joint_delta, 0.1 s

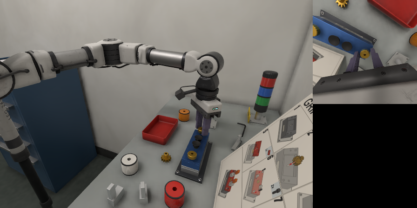R joints -41 93 93 83 87 88 132, 824 -7 75, 0 0 -100, -10 100 0, 33. Torso joints 619. Base. Camera 594 -459 409, 14 89 -44, 99 -17 -2

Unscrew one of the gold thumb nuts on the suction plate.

R500500500499500500499467
